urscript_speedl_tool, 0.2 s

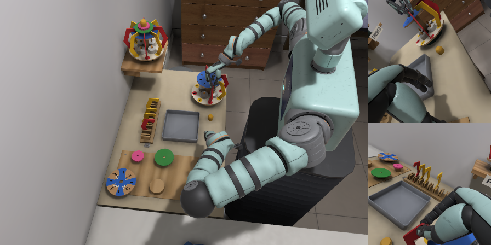R 122 927 868, -1 88 -47, -100 -3 -4, 0, tips 12 31 105, 14 43 105, 4 35 55. L 107 992 591, 0 100 0, 27 0 -96, 65, tips 13 0 105, 18 -78 106, 4 -78 105. Base. Camera 1082, 0 81 58, 100 0 0

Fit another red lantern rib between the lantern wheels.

speedl(in_tool([-0.016, -0.007, 0.004, 0.03, -0.01, -0.07]), a=5) # right
rq_move(255) # right
set_thumb([0.000, 0.000, 0.000]) # right
set_index([0.000, 0.000, 0.000]) # right
set_middle([0.000, 0.000, 0.000]) # right
speedl(in_tool([-0.002, -0.001, 0.001, 0.00, 0.00, 0.00]), a=5) # left
rq_move(49) # left
set_thumb([0.000, 0.000, 0.000]) # left
set_index([0.000, 0.000, 0.000]) # left
set_middle([0.000, 0.000, 0.000]) # left
set_base([0.000, 0.000, 0.00])
